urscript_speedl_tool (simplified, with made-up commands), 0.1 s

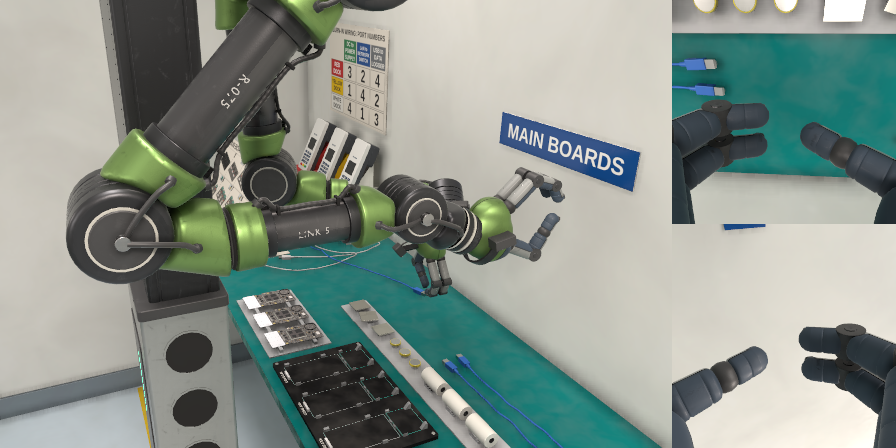R 310 294 794, 92 -20 35, -18 -98 -7, 21, tips 0 -20 129, 12 18 131, -12 19 131. L 204 634 1170, 6 100 -4, -31 5 95, 21, tips 0 20 130, 12 -18 131, -12 -18 131. Base. Camera 1557, 0 38 93, 100 0 0

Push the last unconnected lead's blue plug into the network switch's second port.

right: speedl(in_tool([-0.007, -0.002, 0.001, 0.00, 0.00, 0.00]), a=5)
right: rq_move(213)
right: set_thumb([0.000, 0.000, 0.000])
right: set_index([0.000, 0.000, 0.000])
right: set_middle([0.000, 0.000, 0.000])
left: speedl(in_tool([-0.001, -0.005, 0.000, 0.00, 0.00, 0.00]), a=5)
left: rq_move(214)
left: set_thumb([0.000, 0.000, 0.000])
left: set_index([0.000, 0.000, 0.000])
left: set_middle([0.000, 0.000, 0.000])
set_base([0.000, 0.000, 0.00])
